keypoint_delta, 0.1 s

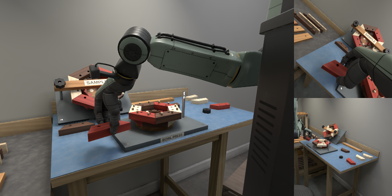R -120 193 480, -1 100 0, -62 -1 79, 38, tips 20 27 149, 31 84 150, 8 84 150, -13 49 72. Base. Camera 281, 0 22 98, 100 1 0

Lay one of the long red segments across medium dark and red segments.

R546477514486500507518501493t504541486i498479494m499480492r500501497
